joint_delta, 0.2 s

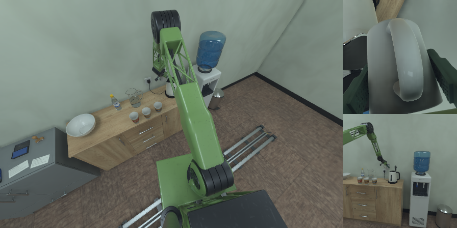R joints -6 57 94 57 -21 -19, 1076 32 1084, 64 -24 -73, 53 83 20, 78. Torso joints 926. Base. Camera 12 179 1838, 58 -13 -81, -22 -98 0

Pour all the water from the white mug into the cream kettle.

R525507479401537649486 B500500500
